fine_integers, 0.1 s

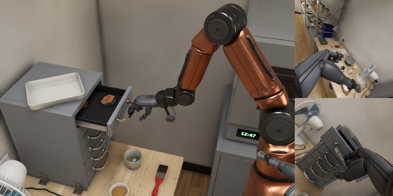R 310 -559 9, 33 -27 -91, 70 -57 42, 20, tips 12 18 105, 12 64 106, 5 37 63, -9 34 55. L 378 37 370, 36 -86 -36, -84 -47 26, 81, tips 13 10 103, 18 -89 104, 3 -89 105, -11 -90 102. Camera 688 247 817, -36 -69 -63, -88 47 -1
31013,-55927,930,24723,11713,2592,1951,1243,1796,10476,1213,6354,10557,496,3660,6250,-853,3403,5514,37824,3732,36984,19094,-9086,10801,8060,1260,1026,10333,1776,-8897,10428,335,-8946,10526,-1057,-9014,10208

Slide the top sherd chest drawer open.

28248,-53253,981,24696,12284,2676,1664,1254,1806,10478,1269,5657,10457,491,3661,6261,-853,3399,5453,37775,3772,36997,19087,-9083,10812,8060,1260,1026,10333,1776,-8897,10428,335,-8946,10526,-1058,-9014,10208
